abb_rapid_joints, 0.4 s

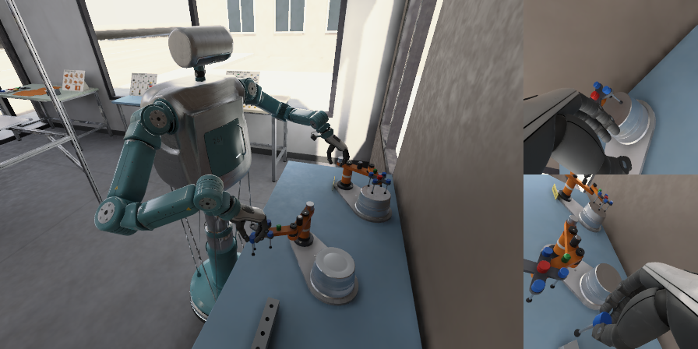R joints 24 49 -17 115 69 -78 -18, 422 -251 299, 0 -1 -100, 62 79 0, 12, tips 16 32 124, 21 61 125, 4 56 125. L joints 11 57 -14 114 35 -71 42, 449 390 253, 0 0 -100, -98 -21 0, 31, tips 15 -24 124, 22 -70 126, 4 -70 125. Torso joints 460. Base. Camera 761 -677 852, -49 70 -53, 83 56 -3
T_ROB_R: MoveAbsJ [23.9,48.9,-17.3,115.0,69.1,-77.9,-18.2], vmax, fine, tool0;
T_ROB_R: g_MoveTo 11.5;
T_ROB_R: Set_thumb [15.9,31.7,124.3];
T_ROB_R: Set_index [20.6,60.5,125.0];
T_ROB_R: Set_middle [3.6,56.0,125.3];
T_ROB_L: MoveAbsJ [11.1,57.0,-14.1,113.6,34.5,-71.2,41.9], vmax, fine, tool0;
T_ROB_L: g_MoveTo 31.1;
T_ROB_L: Set_thumb [14.8,-23.8,123.9];
T_ROB_L: Set_index [21.5,-69.7,125.7];
T_ROB_L: Set_middle [4.1,-70.1,125.2];
Set_torso [459.9];
Set_base [0.0,0.0,0.0];

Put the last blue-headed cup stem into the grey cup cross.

T_ROB_R: MoveAbsJ [27.3,44.9,-24.7,124.2,73.2,-83.1,-22.1], vmax, fine, tool0;
T_ROB_R: g_MoveTo 0.0;
T_ROB_R: Set_thumb [16.7,44.2,120.8];
T_ROB_R: Set_index [20.2,52.6,122.2];
T_ROB_R: Set_middle [4.1,50.5,122.8];
T_ROB_L: MoveAbsJ [11.0,57.0,-14.1,113.6,34.6,-71.2,41.9], vmax, fine, tool0;
T_ROB_L: g_MoveTo 31.4;
T_ROB_L: Set_thumb [15.0,-23.5,123.9];
T_ROB_L: Set_index [21.5,-69.6,125.8];
T_ROB_L: Set_middle [4.1,-70.2,125.2];
Set_base [-0.2,0.0,0.0];
